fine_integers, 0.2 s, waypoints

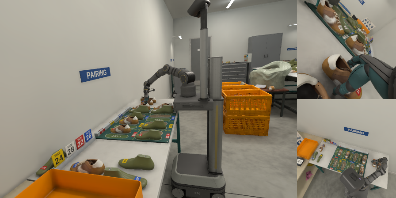R 494 -149 20, 0 0 -100, -1 100 0, 66, tips 12 0 105, 18 78 106, 4 78 105. Base. Camera 38 1365 464, 27 -93 -24, -96 -25 -9
49403,-14905,1983,-150,31415,-63,6582,1242,-9,10489,1810,7834,10555,356,7832,10541,0,0,0

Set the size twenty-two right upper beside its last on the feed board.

49433,-14904,1968,-147,31409,-68,6160,1242,191,10489,1810,7535,10555,356,7432,10541,2,-3,0
